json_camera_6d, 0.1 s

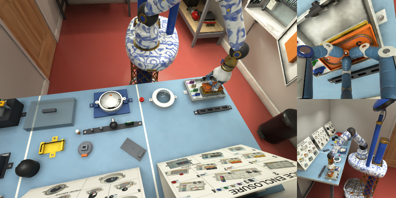R 368 -71 844, -9 55 83, 67 65 -35, 10, tips 0 -15 132, 11 8 132, -10 6 132. Base. Camera 1542, 6 -55 -84
{"arm": {"position": [0.368, -0.071, 0.844], "rotation": [0.733, -0.527, 0.431, 0.674, 0.648, -0.355], "gripper": 0.010, "thumb": [0.000, -0.015, 0.132], "index": [0.011, 0.008, 0.132], "middle": [-0.010, 0.006, 0.132]}, "base": [0.000, 0.000, 0.000]}

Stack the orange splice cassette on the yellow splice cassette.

{"arm": {"position": [0.368, -0.068, 0.849], "rotation": [0.733, -0.526, 0.431, 0.674, 0.648, -0.355], "gripper": 0.000, "thumb": [0.000, -0.013, 0.131], "index": [0.007, 0.006, 0.130], "middle": [-0.007, 0.005, 0.130]}, "base": [0.000, 0.000, 0.000]}
